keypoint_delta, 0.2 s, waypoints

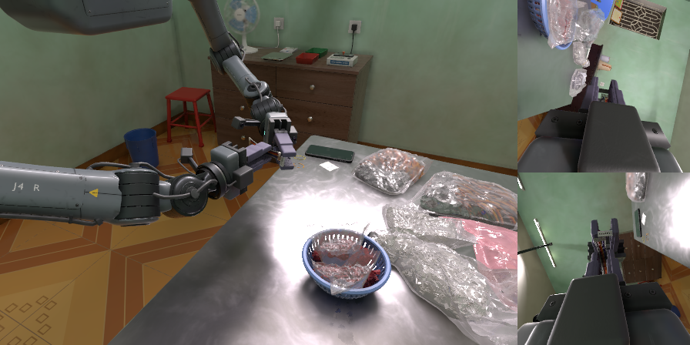R 4 316 596, 67 0 75, -1 100 1, 15. L 55 327 589, 19 10 -98, 10 -99 -8, 22. Base. Camera 526, -1 52 85, 100 1 0

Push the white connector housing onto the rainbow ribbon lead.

R502502500499515501499484500 L500500500498521502502479498 B500500500
